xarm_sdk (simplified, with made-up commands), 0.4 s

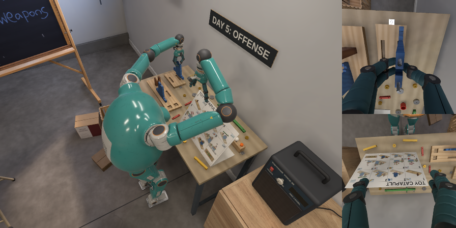R 366 -63 405, 0 0 -100, 0 100 0, 126, tips 0 -75 146, 12 74 147, -12 74 147. L 565 530 166, -1 1 -100, 100 -1 -1, 7, tips 0 13 145, 12 -11 147, -12 -11 146. Base. Camera -181 -767 1204, 30 59 -75, 89 -46 -1
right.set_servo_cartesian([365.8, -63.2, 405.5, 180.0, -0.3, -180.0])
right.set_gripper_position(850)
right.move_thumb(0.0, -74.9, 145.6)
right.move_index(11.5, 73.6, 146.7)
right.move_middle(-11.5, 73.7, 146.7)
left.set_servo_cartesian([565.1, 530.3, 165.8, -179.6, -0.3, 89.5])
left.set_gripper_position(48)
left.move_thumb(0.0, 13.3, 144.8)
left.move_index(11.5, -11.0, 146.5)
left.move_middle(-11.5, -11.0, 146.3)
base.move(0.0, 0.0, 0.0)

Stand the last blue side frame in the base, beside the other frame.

right.set_servo_cartesian([365.9, -63.4, 405.6, 180.0, -0.3, -180.0])
left.set_servo_cartesian([562.9, 501.5, 193.9, -179.6, -0.3, 86.6])
left.set_gripper_position(0)
left.move_thumb(0.0, -20.2, 123.3)
left.move_index(11.5, 17.9, 130.7)
left.move_middle(-11.5, 17.0, 131.3)
base.move(-0.1, 0.0, 0.0)
